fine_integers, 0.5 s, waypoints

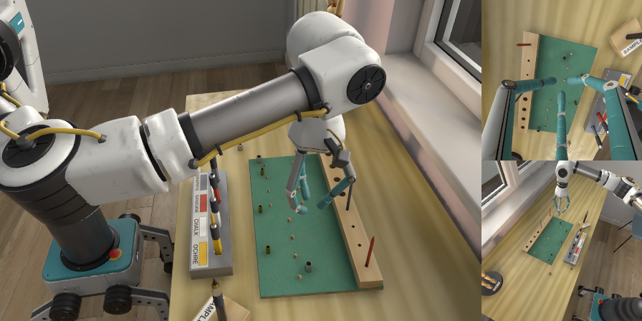R 640 -401 911, -1 1 -100, -93 38 1, 24, tips 0 -18 199, 16 9 199, -16 9 200. Base. Camera 499 -843 1411, 4 76 -65, 99 -12 -8
63959,-40071,91141,17500,-26061,-223,2365,0,-1795,19899,1588,929,19939,-1600,894,19958,0,0,0

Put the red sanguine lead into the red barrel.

74282,-45839,88213,17361,-26193,47,2344,0,-1800,19897,1599,932,19934,-1546,882,19953,3,-2,-1
